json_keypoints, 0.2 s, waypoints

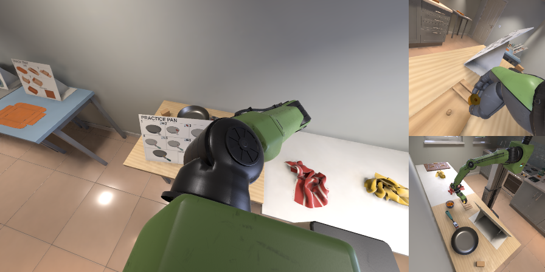R -54 -529 69, 6 13 -99, 96 26 9, 25, tips 15 28 124, 24 68 125, 7 68 125, -10 43 56. Base. Head -74 56. Camera 69 -69 804, 15 -54 -83, -96 -27 0
{"arm": {"points": [-61.3, -544.1, 188.0, -75.3, -534.4, 67.2, -32.4, -522.7, 71.4], "thumb": [15.5, 27.9, 123.9], "index": [24.0, 67.5, 125.0], "middle": [6.6, 67.6, 124.9], "ring": [-9.9, 43.0, 55.7]}, "base": [0.0, 0.0, 0.000], "head": [-1.300, 0.970]}

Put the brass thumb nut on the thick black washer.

{"arm": {"points": [-51.8, -554.7, 186.7, -58.7, -544.5, 66.3, -29.3, -536.4, 69.2], "thumb": [16.2, 40.2, 120.6], "index": [22.9, 60.8, 123.6], "middle": [6.4, 60.4, 122.4], "ring": [-9.9, 43.0, 55.6]}, "base": [-0.3, 0.0, 0.000]}
